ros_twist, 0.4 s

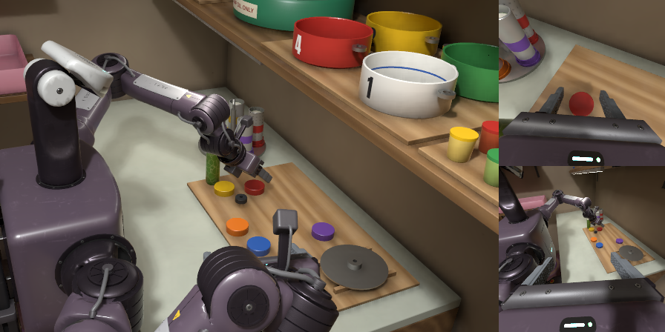R 254 -322 327, 21 91 -36, 98 -22 0, 110. L 576 282 60, 67 26 -70, 36 -93 0, 69. Base. Camera -40 -868 827, 40 77 -50, 90 -43 5

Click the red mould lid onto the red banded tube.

right_twist: {linear: {x: 0.001, y: 0.000, z: 0.000}, angular: {x: 0.00, y: 0.00, z: 0.00}}
right_gripper: {position: 0.110}
left_twist: {linear: {x: -0.012, y: -0.010, z: -0.018}, angular: {x: -0.01, y: 0.00, z: -0.02}}
left_gripper: {position: 0.069}
cmd_vel: {linear: {x: 0.000, y: 0.000}, angular: {z: 0.000}}
